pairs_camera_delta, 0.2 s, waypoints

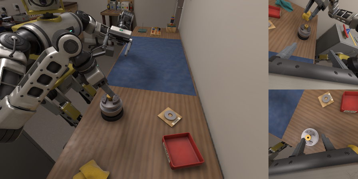R -99 -4 492, 36 56 75, 47 58 -66, 55. L -100 -203 666, -29 93 -22, -96 -29 2, 110. Base. Camera 502, 1 -76 -65

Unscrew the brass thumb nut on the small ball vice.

R: position x=-3 y=-13 z=+15 rotation rx=-6.8 ry=-8.1 rz=+11.5 grip=-7 | L: position x=+0 y=+0 z=-1 rotation rx=-0.1 ry=+0.0 rz=+0.1 | base forward=+0 left=+0 turn_left=+0.0
